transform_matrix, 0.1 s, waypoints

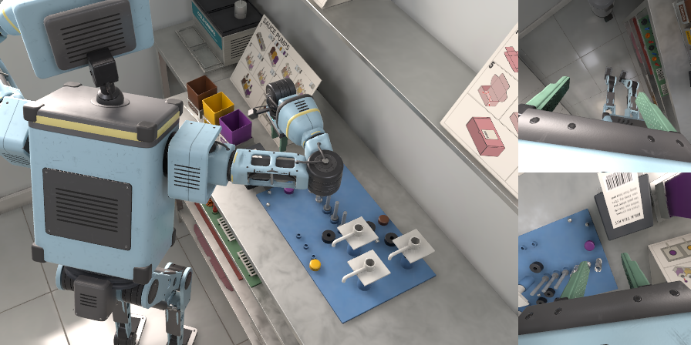R 345 -417 202, 0 -1 -100, 82 57 0, 54. L 357 243 408, 0 0 -100, 0 -100 0, 110. Base. Camera -948 -633 1578, 64 14 -76, 22 -97 1
right matrix: -0.575 0.818 0.000 0.345 0.818 0.575 -0.006 -0.417 -0.004 -0.003 -1.000 0.202; gripper: 0.054
left matrix: 1.000 0.000 0.001 0.357 0.000 -1.000 -0.001 0.243 0.001 0.001 -1.000 0.408; gripper: 0.110
base: 0.000 0.000 0.000

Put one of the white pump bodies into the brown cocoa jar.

right matrix: -0.504 0.864 -0.002 0.297 0.864 0.504 -0.005 -0.484 -0.003 -0.004 -1.000 0.202
left matrix: 1.000 0.000 0.000 0.358 0.000 -1.000 0.000 0.244 0.000 0.000 -1.000 0.408
